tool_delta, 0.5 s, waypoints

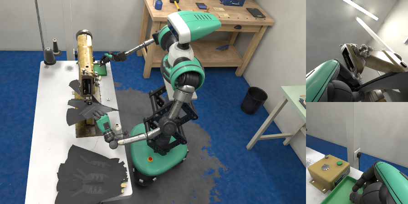R -208 1322 1675, -56 81 -19, -45 -10 89, 0, tips 15 38 125, 16 56 126, 6 44 73, -9 41 65, -21 40 58. L -137 1177 1030, -60 16 78, 10 99 -13, 0, tips 15 -37 126, 22 -52 126, 3 -50 126, -12 -47 122, -27 -49 110. Base. Camera 1367, 12 71 70, 99 -16 0

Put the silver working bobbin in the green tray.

R490501513500500500500t500501500i500498499m500500499r500500500l500500499 L500500500500500500500t502480493i498513495m501506497r500499500l500500500 B500500500
